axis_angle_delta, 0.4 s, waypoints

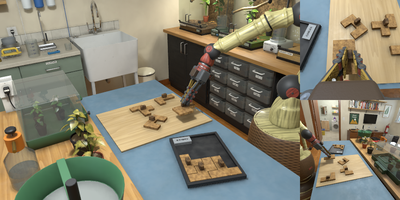R 535 -10 886, 50 30 -82, 52 -85 1, 15. Base. Camera 560 1257 1524, 11 -89 -44, -99 -9 -6

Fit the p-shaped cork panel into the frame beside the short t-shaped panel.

position: 11.3 10.5 1.6; rotation: 0.00 -0.01 -1.00 23.9; gripper: 0.7
base: 0.0 0.0 0.0
